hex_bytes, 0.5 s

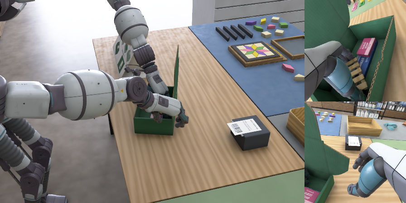R 34 785 991, 4 93 37, 99 2 -13, 50, tips 21 23 153, 30 93 155, 6 93 154. L -4 919 1254, 1 100 -2, -62 2 78, 107, tips 20 4 154, 30 -125 155, 5 -121 154. Base. Camera 941, -2 58 82, 100 4 0

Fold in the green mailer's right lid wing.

96C5D78DF72280678F94D8008008008008008008008008008008008008008008000188128297FE8008008008067D7801800800800
